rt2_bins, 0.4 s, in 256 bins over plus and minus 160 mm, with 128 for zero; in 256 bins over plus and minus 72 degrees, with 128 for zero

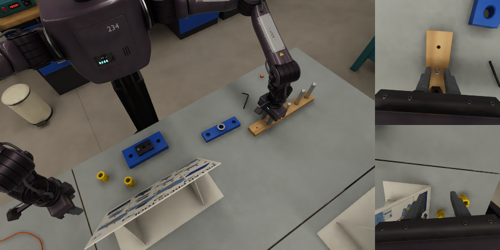R 479 -312 168, 0 0 -100, -95 -30 0, 52. L 448 490 44, 0 0 -100, -100 -8 0, 26. Base. Camera 792 17 856, -51 16 -85, 42 90 -9

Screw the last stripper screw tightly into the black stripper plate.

0 128 128 128 128 128 128 135 128 129 125 128 128 128 255 128 128 128
